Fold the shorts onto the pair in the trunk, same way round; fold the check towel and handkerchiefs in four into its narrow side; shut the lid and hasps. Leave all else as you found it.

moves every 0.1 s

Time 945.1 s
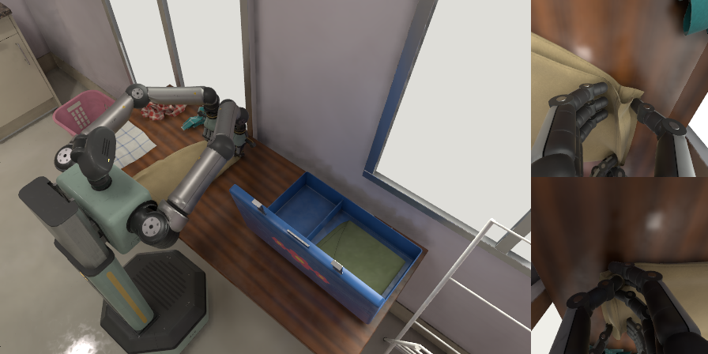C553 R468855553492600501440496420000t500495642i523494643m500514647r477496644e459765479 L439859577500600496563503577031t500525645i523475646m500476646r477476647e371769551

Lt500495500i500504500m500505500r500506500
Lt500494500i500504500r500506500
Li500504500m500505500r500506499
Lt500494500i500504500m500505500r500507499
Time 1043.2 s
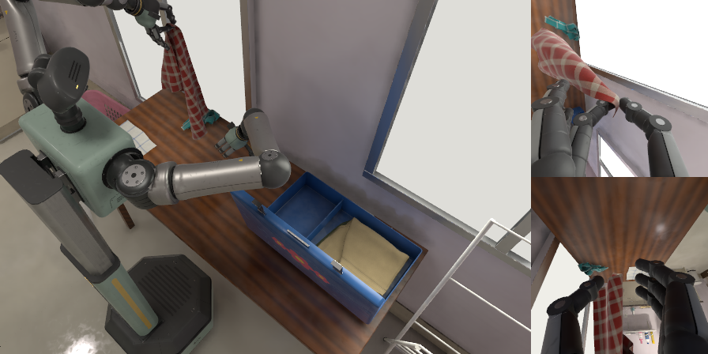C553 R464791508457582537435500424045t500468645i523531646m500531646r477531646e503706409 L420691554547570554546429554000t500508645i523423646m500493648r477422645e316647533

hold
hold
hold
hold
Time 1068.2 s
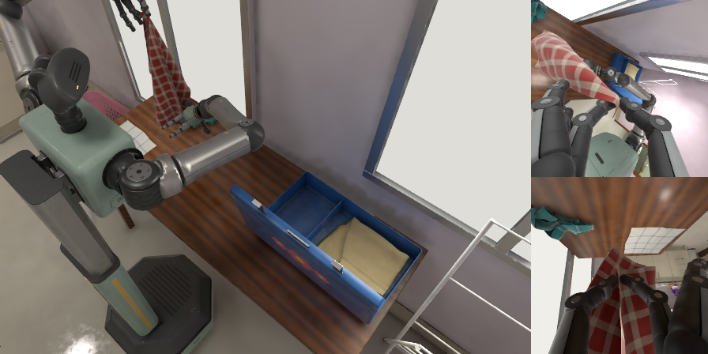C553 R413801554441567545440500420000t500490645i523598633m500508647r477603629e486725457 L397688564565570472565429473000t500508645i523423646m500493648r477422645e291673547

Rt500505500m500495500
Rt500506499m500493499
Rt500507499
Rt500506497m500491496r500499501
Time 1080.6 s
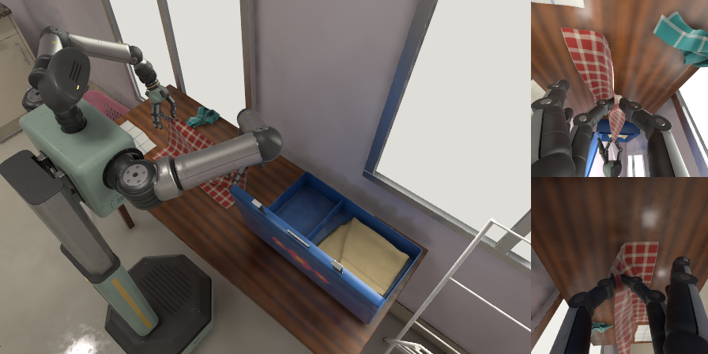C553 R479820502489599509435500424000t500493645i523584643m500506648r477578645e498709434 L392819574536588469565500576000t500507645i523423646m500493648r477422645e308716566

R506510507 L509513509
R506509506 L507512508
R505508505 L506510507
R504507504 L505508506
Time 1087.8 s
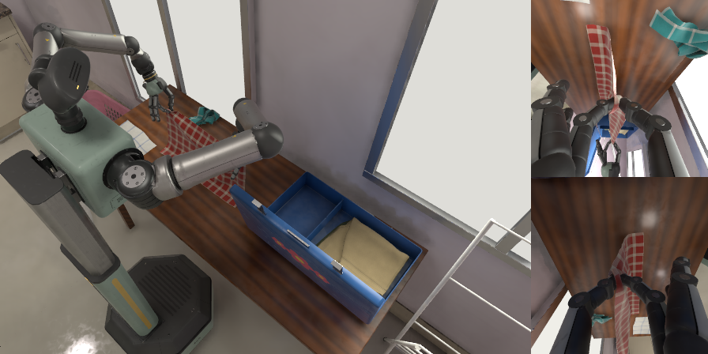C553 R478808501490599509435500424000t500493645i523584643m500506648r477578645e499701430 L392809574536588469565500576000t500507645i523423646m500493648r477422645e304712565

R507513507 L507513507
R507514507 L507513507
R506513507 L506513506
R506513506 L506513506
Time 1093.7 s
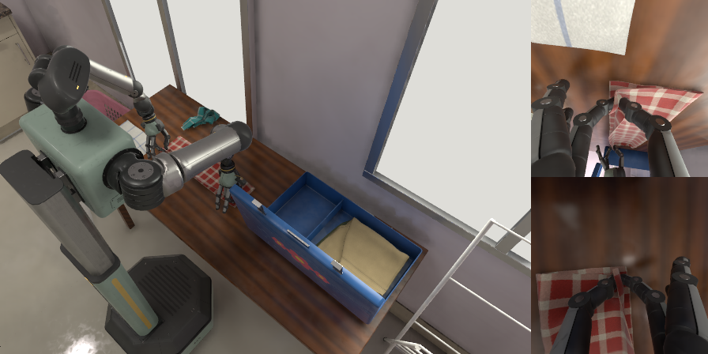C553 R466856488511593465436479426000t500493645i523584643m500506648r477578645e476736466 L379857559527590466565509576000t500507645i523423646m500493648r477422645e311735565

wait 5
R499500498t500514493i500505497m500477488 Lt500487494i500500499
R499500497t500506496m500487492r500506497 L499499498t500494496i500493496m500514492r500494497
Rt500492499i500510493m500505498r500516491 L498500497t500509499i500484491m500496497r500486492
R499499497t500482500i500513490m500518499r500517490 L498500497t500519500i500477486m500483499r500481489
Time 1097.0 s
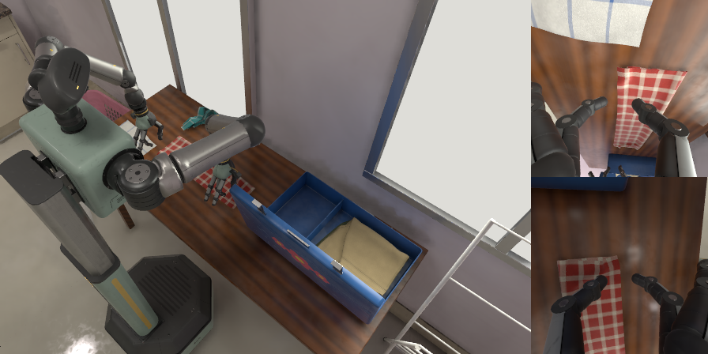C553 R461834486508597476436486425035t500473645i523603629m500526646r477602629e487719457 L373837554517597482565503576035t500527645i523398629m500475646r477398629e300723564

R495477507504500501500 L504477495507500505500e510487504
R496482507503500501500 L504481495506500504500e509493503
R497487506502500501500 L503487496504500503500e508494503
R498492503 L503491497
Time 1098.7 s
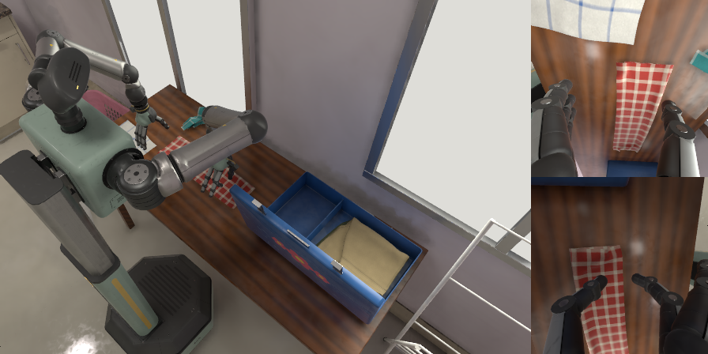C553 R459826491507598481436490424035t500473645i523603629m500526646r477602629e488713455 L374828553511599491565500576126t500573646i523426646m500427647r477426647e303718565

R501498499 L501499498501501500500t500499499i500504500m500504500r500504500
R502496499 L503499497501503500500t500493500i500507500m500508500r500507500
R504493498501501500500 L506499496501505501500t500490500i500510500m500511500r500510500
R506490498502501501500 L509499496501507501500t500489500i500510500m500510500r500510500
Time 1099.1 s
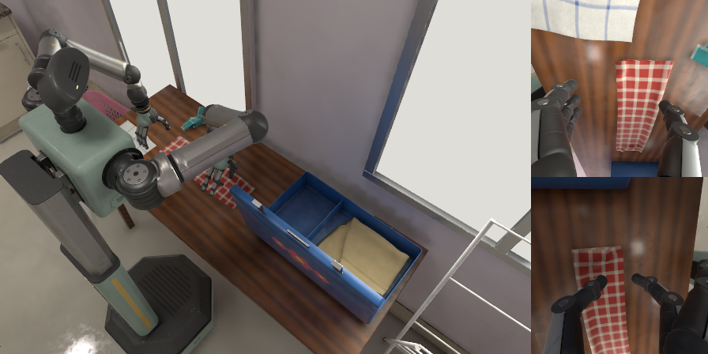C553 R460824490507598482435491424035t500473645i523603629m500526646r477602629e489712454 L376828552510599491569500572114t500567646i523435647m500436647r477435647e305718566

R508488499502500501500 L512499495501509501500t500491500i500511500m500510500r500511500
R509485499502500501500 L515500493502511500500t500493499i500511499m500511499r500511499
R510483498503500501500 L517501492502513500500t500494499i500511499m500511499r500511499
R512481497503500501500 L519501492502515501500t500494499i500511500m500511500r500511500
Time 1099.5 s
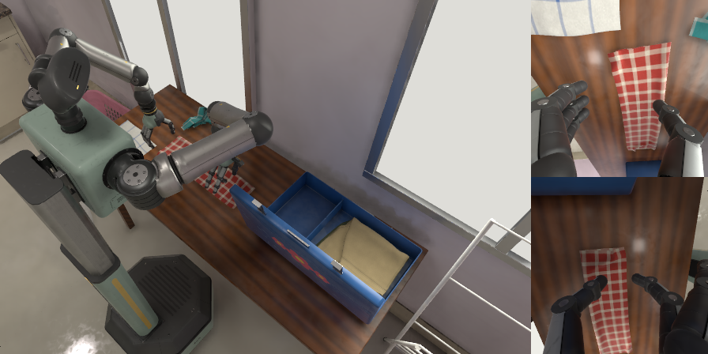C553 R464817490505599486435493424035t500473645i523603629m500526646r477602629e492708448 L383829550508599492581499559092t500559645i523448646m500449646r477448646e314718567

R514479497503500501500 L521501491502516501500t500493499i500511500m500510500r500510500
R514479497503500501500 L521502491502517501500t500492499i500511500m500506500r500511500
R514479497504500501500 L520503491503517501500t500491500i500505500m500505500r500505500
R514478496504500501500e506487480 L520504491503517501500t500490500i500505500m500505500r500505500
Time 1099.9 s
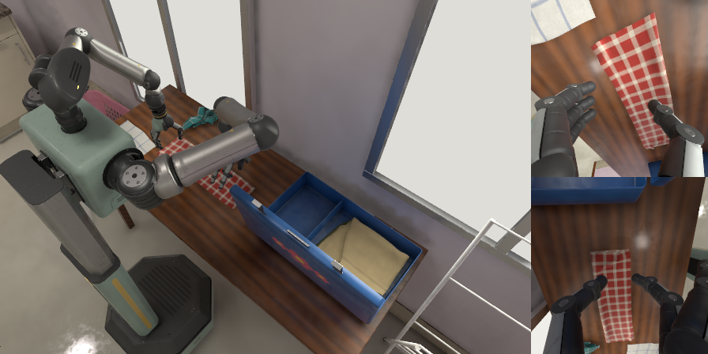C553 R471808490503600492436496424035t500473645i523603629m500526646r477602629e496702439 L392830547504600494593498536076t500551645i523458646m500457646r477458646e327719568

R513479495503501502500e506487479 L520504491503516501500t500490500r500503500
R513479495503501502500e505489480 L520504491502517501500t500500501i500502500m500501500r500502500
R513480495503500501500 L519504491502517500500t500497500i500505500m500504500r500505500
R513479495503500501500 L519505491503517500500t500501500i500501500m500501500r500501500
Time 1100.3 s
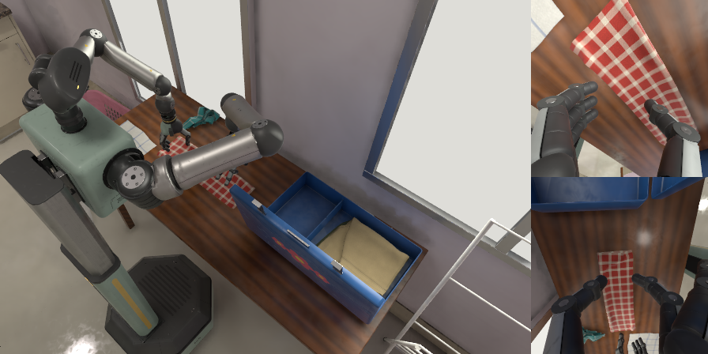C553 R476800488501600496435498424035t500473645i523603629m500526646r477602629e498697429 L400832544502600496599499513069t500547645i523461646m500460646r477460646e341719567

R512479495503500501500 L519505492503516501500t500496500m500501500e531499494
R513480494503500501500 L519505491502516501500t500495500e533499492
R513480493 L520505491502517501500t500497500i500501500m500502500r500501500
R512480493 L519506491502517500500t500493499i500503500m500504500r500504500
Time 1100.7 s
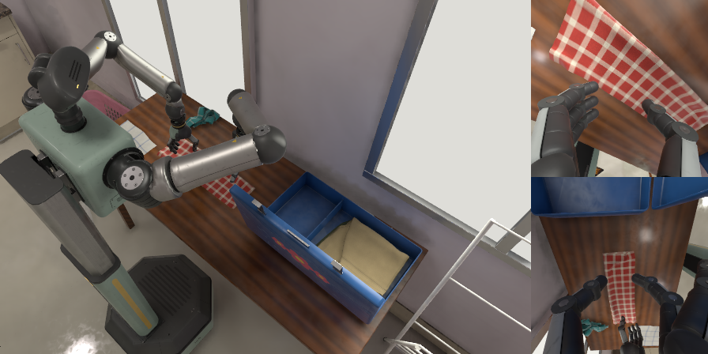C553 R483790485500600500435500424035t500473645i523603629m500526646r477602629e500693420 L410835540499600500599501484063t500542645i523462646m500462646r477462646e354719564

R512480494 L519507491502516500500t500498500i500499500m500499500r500499500
R512479494e497489490 L521507490501516500500m500499500r500499500
R512480493e495484490 L523509489500517501500m500498500
R513480492e495484491 L523510489500517501500
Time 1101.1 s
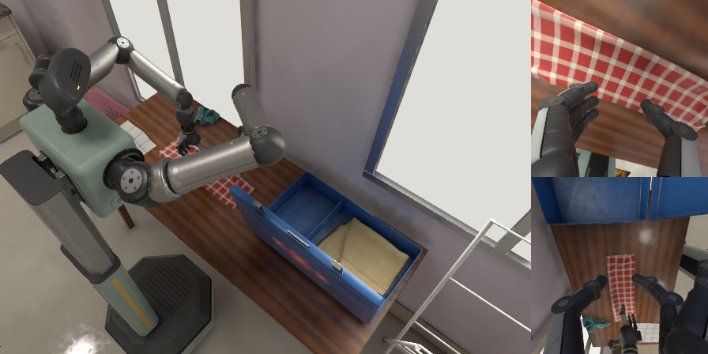C553 R488782483500600500435500424035t500473645i523603629m500526646r477602629e499688414 L419839536498600501593502463061t500541645i523462646m500462646r477462646e366721559

R513480492e497488491 L521511490501517500500
R512480492 L517514491501517500500
R512481493 L512516493501516500500
R510483493e497492494 L507516496500514500500e511517492
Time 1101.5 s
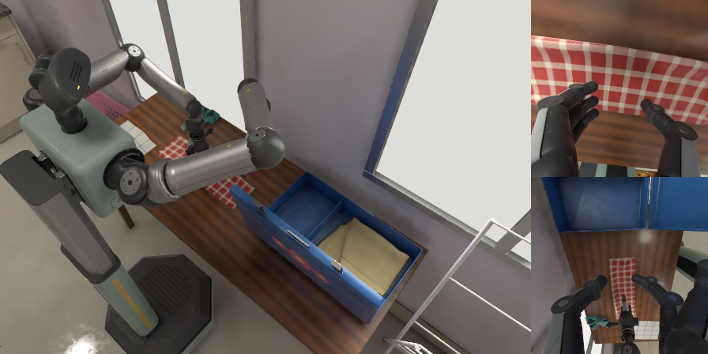C553 R495773479500600500435500424035t500473645i523603629m500526646r477602629e497684408 L427846532498600502578503438062t500541645i523461646m500461646r477462646e376725553

R508486494e495489496 L503517499500509500500e504520495
R506488495e495489497 L499520500e503520495
R504491496e497493498 L498519500
R503493497e498496500 L499517500
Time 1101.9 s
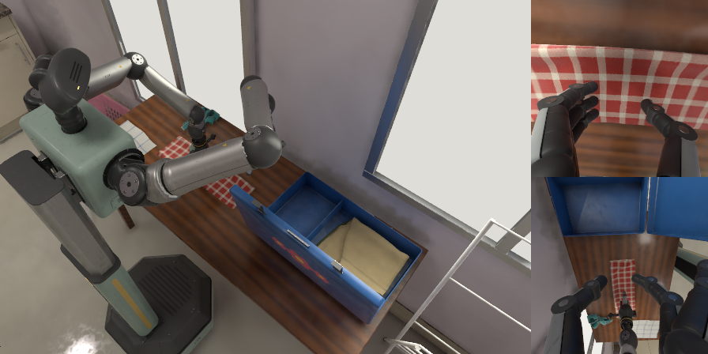C553 R498769477500600500435500424035t500473645i523603629m500526646r477602629e496679405 L428853532497600502575503434062t500541645i523461646m500461646r477462646e377732551

R502495498 L499511500e500514497
L499504500
hold
hold
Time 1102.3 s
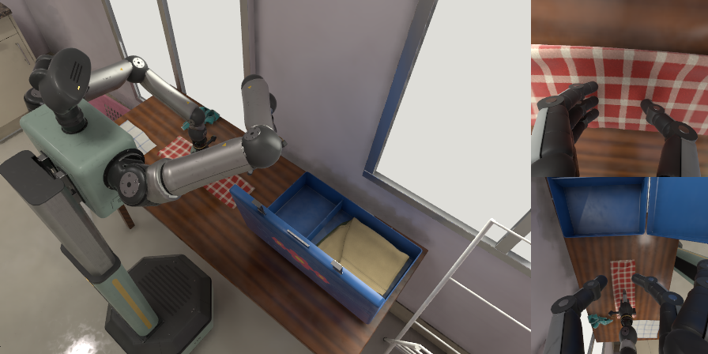C553 R499768477500600500435500424035t500473645i523603629m500526646r477602629e495679405 L428857532498600502575503434062t500541645i523461646m500461646r477462646e377736550

hold
R498499499
hold
L498499500
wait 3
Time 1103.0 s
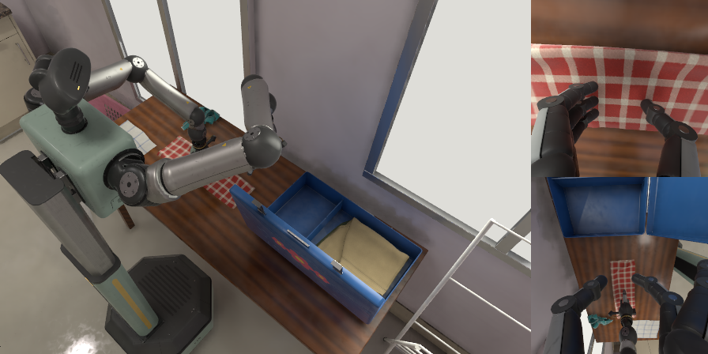C553 R498768477500600500435500424035t500473645i523603629m500526646r477602629e495679405 L428857532498600502575503434062t500541645i523461646m500461646r477462646e377736551

L498500500
L498501500
L499503500
L499503500
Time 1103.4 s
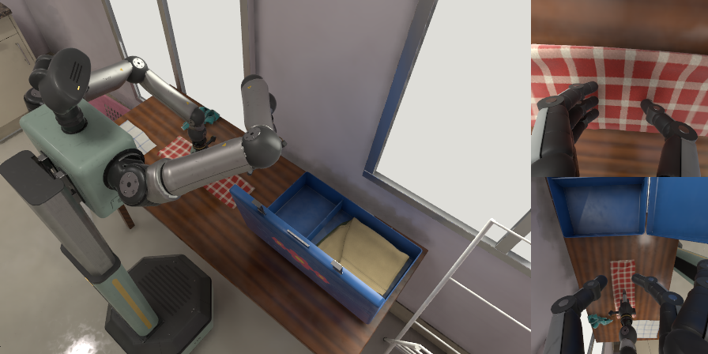C553 R498768477500600500435500424035t500473645i523603629m500526646r477602629e495679405 L428858532498600502575503434062t500541645i523461646m500461646r477462646e377736550

L498503499
L498503500
L499503500
L499503500
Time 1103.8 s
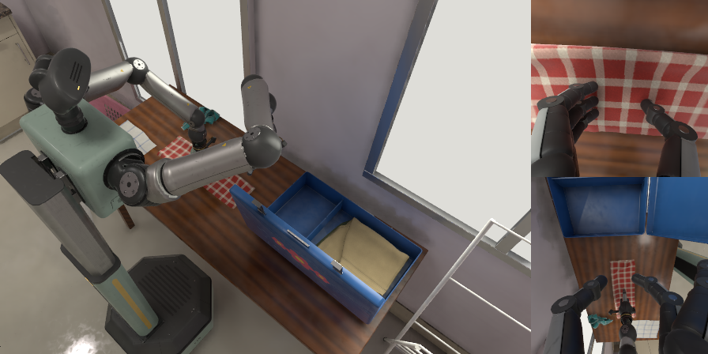C553 R498768477500600500435500424035t500473645i523603629m500526646r477602629e495679405 L428859532498600502575503434061t500541645i523461646m500461646r477462646e377737550

L499503500
L498503500
L498503500
Lt500501500
L498503500501500501500
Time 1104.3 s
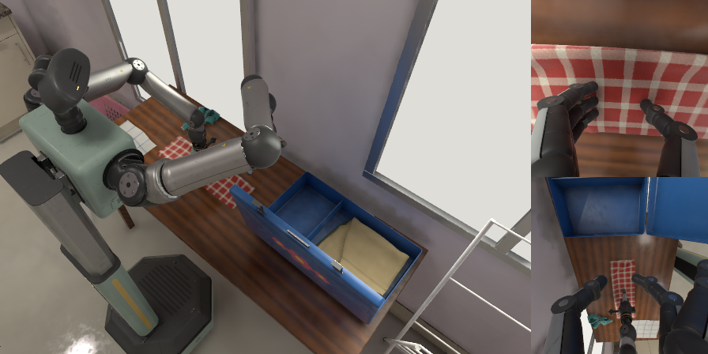C553 R498768477500600500435500424035t500473645i523603629m500526646r477602629e495679405 L428859532498600501575502434061t500540645i523461646m500461646r477461646e377737550

hold
Lr500499500
hold
Lt500502500
Lt500497500i500503500m500503500r500503500
L498503500500500500500t500495500i500505500m500505500r500505500
hold
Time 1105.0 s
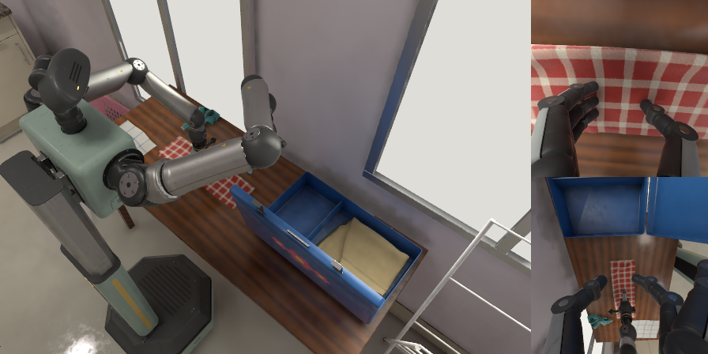C553 R498768477500600500435500424035t500473645i523603629m500526646r477602629e495679405 L428859532499600501575502434059t500539644i523463646m500462646r477462646e377738550

L498502500500500500500i500505500m500505500r500505500
Lt500495500i500505500m500505500r500505500
L498503500i500505500m500505500r500505500
Li500505500m500505500r500505500
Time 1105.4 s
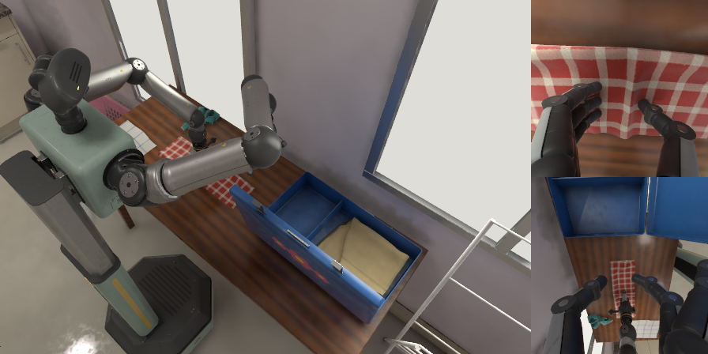C553 R498768477500600500435500424035t500473645i523603629m500526646r477602629e495679405 L428859532499600501575502434052t500536644i523467646m500467646r477467646e377737550

Lt500496500i500505500m500505500
Lt500496500i500505500m500505500r500504500
Lt500496500i500505500m500505500r500504500
Lt500496500i500505500m500505500r500504500
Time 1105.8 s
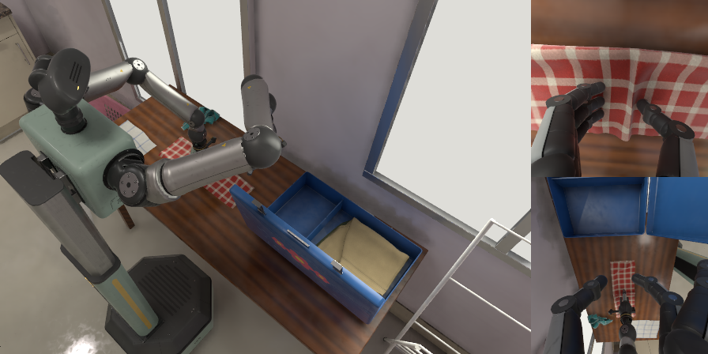C553 R498768477500600500435500424035t500473645i523603629m500526646r477602629e495679405 L428859532499600501575502434045t500534644i523472646m500471646r477470646e377737550

Lt500496500i500505500m500505500r500504500
Lt500496500i500505500r500504500
L497502500t500496500i500505500m500504500r500504500
Li500505500m500504500r500504500
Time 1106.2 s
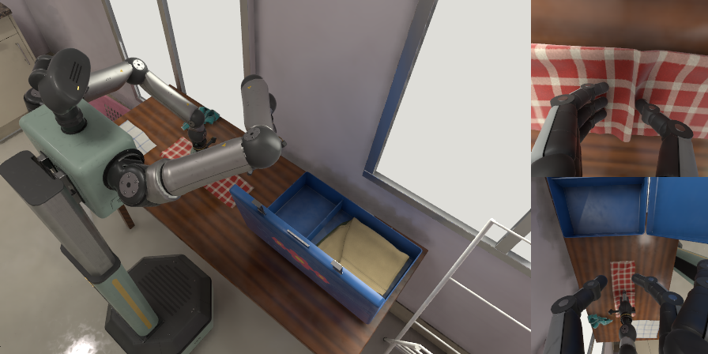C553 R498768477500600500435500424035t500473645i523603629m500526646r477602629e495679405 L428859532499600501575502434039t500532644i523477646m500476646r477475646e376737550

L497503500t500496500i500505500m500504500r500504500
Li500505500m500504500r500504500
Lt500496500i500505500m500504500
Lt500496500i500505500m500504500r500504500
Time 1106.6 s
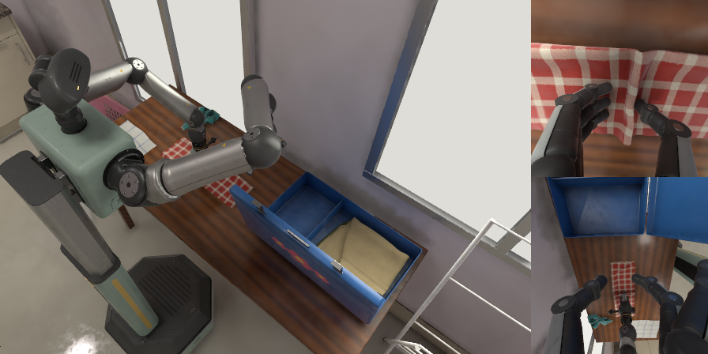C553 R498768477500600500435500424035t500473645i523603629m500526646r477602629e495679405 L428859532499600501575502434033t500530644i523482646m500480646r477479646e376737550

Li500505500m500504500
Lt500496500i500505500m500504500r500504500
Li500505500m500504500
Lt500496500i500505500m500504500r500503500
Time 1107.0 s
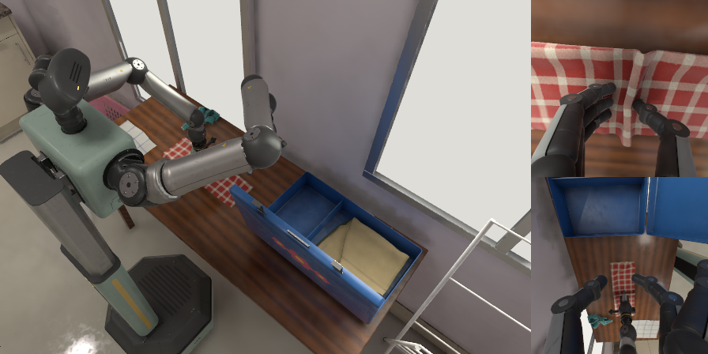C553 R498768477500600500435500424035t500473645i523603629m500526646r477602629e495679405 L428859532499600501575502434027t500528644i523486647m500484646r477482646e376737550

Li500505500m500504500r500503500
Lt500496501i500505500m500504501r500503501
Li500505500m500504501r500503501
Lt500496500i500505500m500504500r500504500
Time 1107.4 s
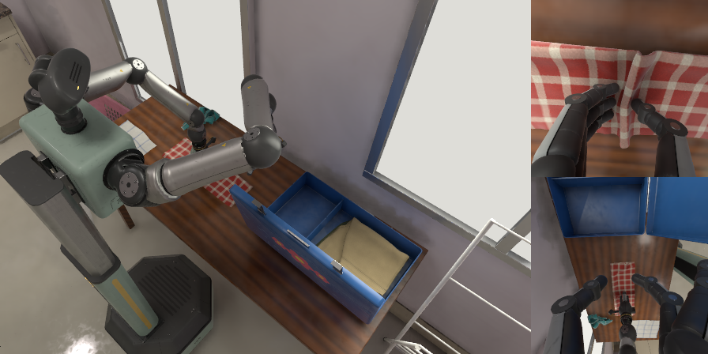C553 R498768477500600500435500424035t500473645i523603629m500526646r477602629e495679405 L428859533499600501575502434021t500526645i523491647m500488647r477485646e376737550

Lt500495500i500505500m500505500r500505500
Lt500495500i500505500m500505500r500505500
Lt500495500i500505500m500505500r500504500
Lt500495500i500505500m500505500r500505500
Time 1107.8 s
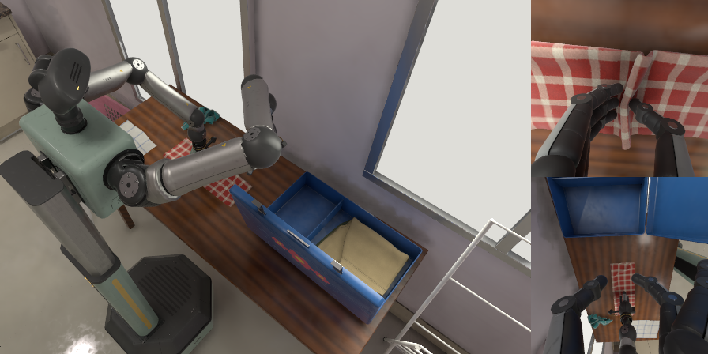C553 R498768477500600500435500424035t500473645i523603629m500526646r477602629e495679405 L428859532499600501575502434012t500523645i523497647m500493647r477491646e376737550

Lt500495500m500505500r500505500
Lt500499500m500506500
Lr500505500
Lm500501499r500505500
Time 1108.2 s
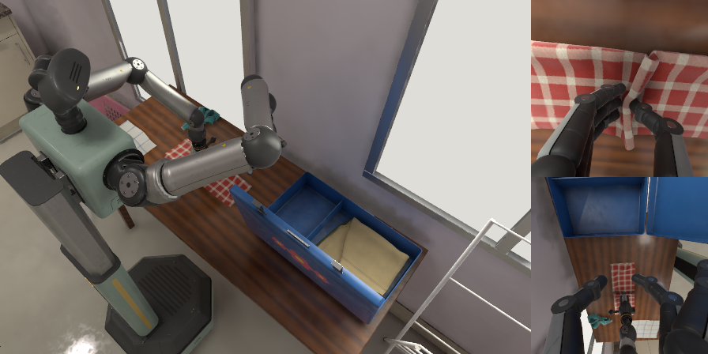C553 R498768477500600500435500424035t500473645i523603629m500526646r477602629e495679405 L428859533499600501575502434008t500522645i523500647m500497647r477495647e376737550

Lt500498499m500502499r500500499
L498504499t500491497i500504498m500505498r500502498
Lt500485495i500507496m500509496r500504497
Lt500481493i500509495m500511495r500507497
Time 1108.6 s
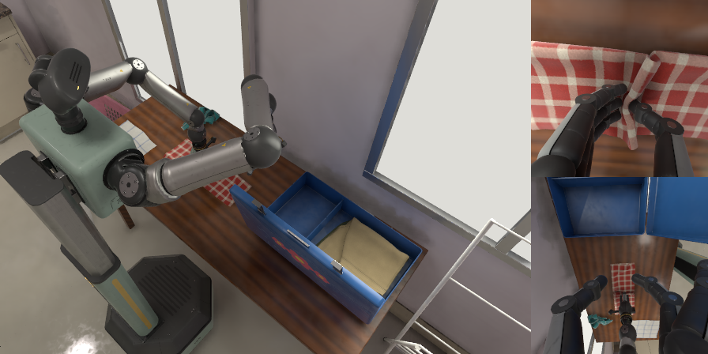C553 R498768477500600500435500424035t500473645i523603629m500526646r477602629e495679405 L428859532499600501575502434006t500521644i523501646m500497647r477498645e376737550

Lt500484494
Li500505498
Lm500510496
hold
hold
hold
L498502500
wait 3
L498501499
hold
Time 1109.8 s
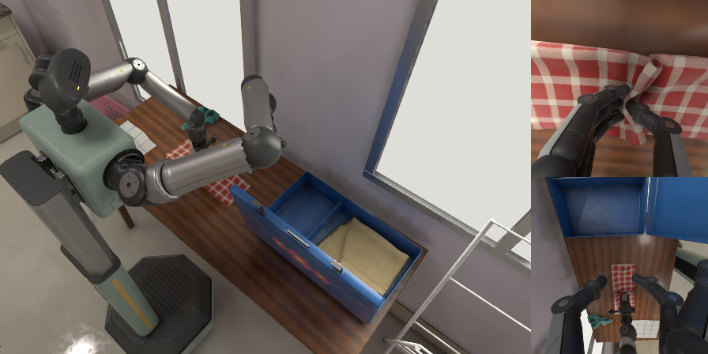C553 R498768477500600500435500424035t500473645i523603629m500526646r477602629e495679405 L428859532499600502575502434002t500517644i523505644m500497647r477502644e377737550

L498502500
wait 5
Li500496500r500494501
hold
Li500496500r500494501
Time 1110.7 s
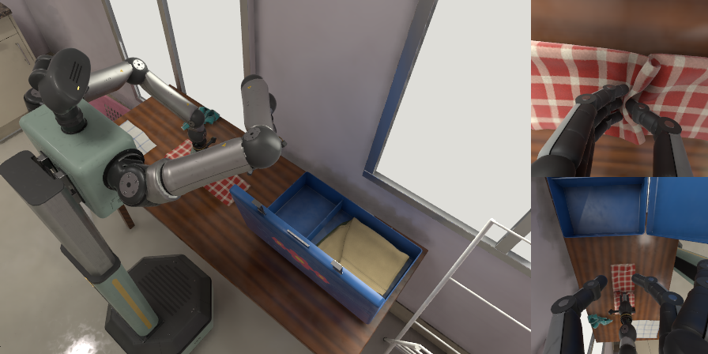C553 R498768477500600500435500424035t500473645i523603629m500526646r477602629e495679405 L428859532499600501575502434002t500517644i523502644m500497647r477499644e377737550

Li500496500r500495501
Li500495500
Li500495501
Li500495501
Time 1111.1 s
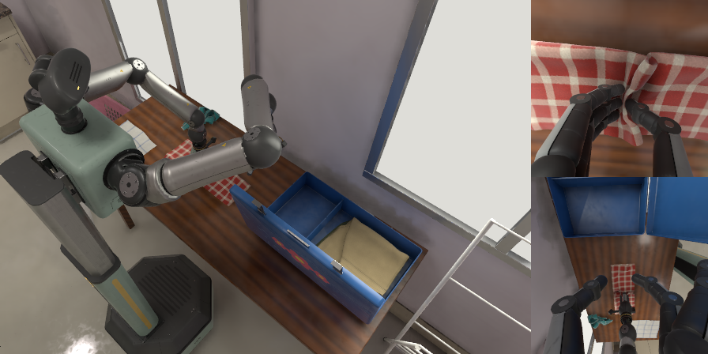C553 R498768477500600500435500424035t500473645i523603629m500526646r477602629e495679405 L428859532499600501575502434002t500516644i523497645m500497647r477494645e377737550

hold
hold
Lt500494501m500498499
hold
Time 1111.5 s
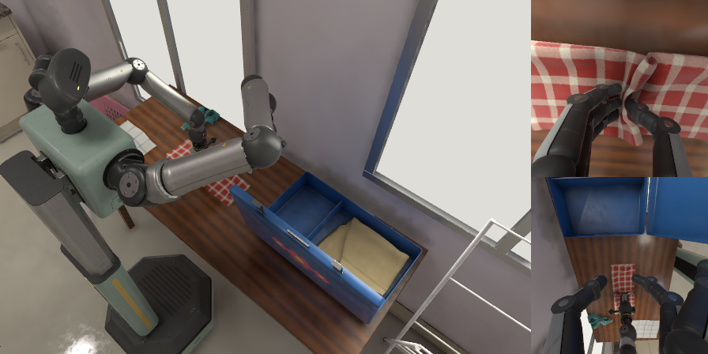C553 R498768477500600500435500424035t500473645i523603629m500526646r477602629e495679405 L428859532499600501575502434003t500515644i523494646m500495647r477494645e377737550

Lt500494501m500499499
Lm500503498
hold
hold
Lm500505497
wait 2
L496499501
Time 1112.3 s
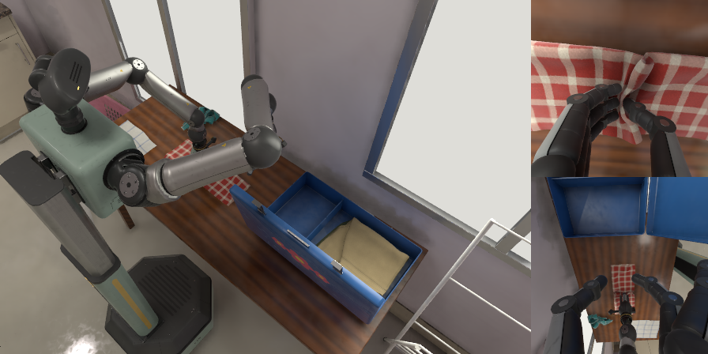C553 R498768477500600500435500424035t500473645i523603629m500526646r477602629e495679405 L428859532499600501575501434003t500513645i523494646m500493646r477494645e376737550

L496495501m500506497
L498489500500500500500
L499483499
L499482500
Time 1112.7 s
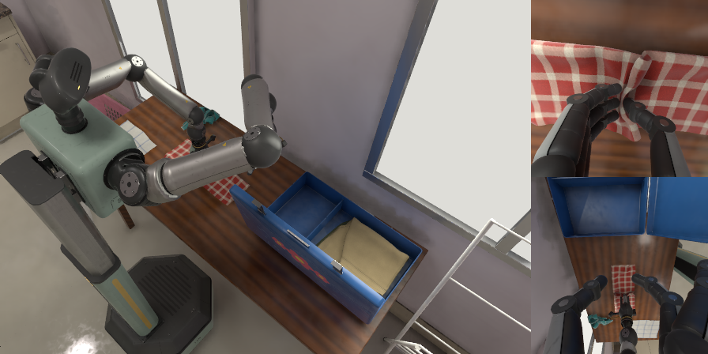C553 R499768477500600500435500424035t500473645i523603629m500526646r477602629e495679405 L428855532499600501575502434002t500513646i523494646m500493646r477494645e375734552

L499482500
L499482500499500499500m500506497
L499483500
L498486500
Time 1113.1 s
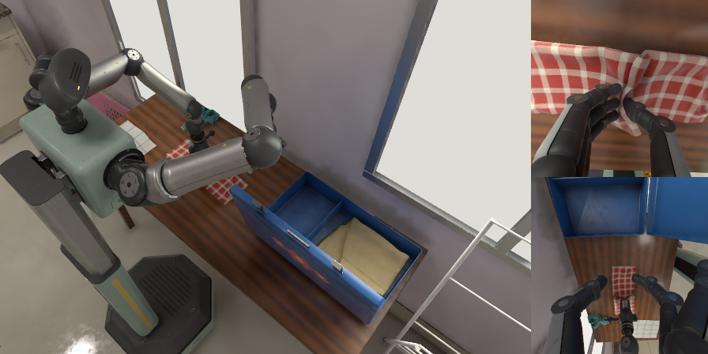C553 R499768477500600500435500424035t500473645i523603629m500526646r477602629e495679405 L428848532500600501575501434002t500513646i523494646m500493645r477494645e374730554

L499490500
L499495499
hold
hold
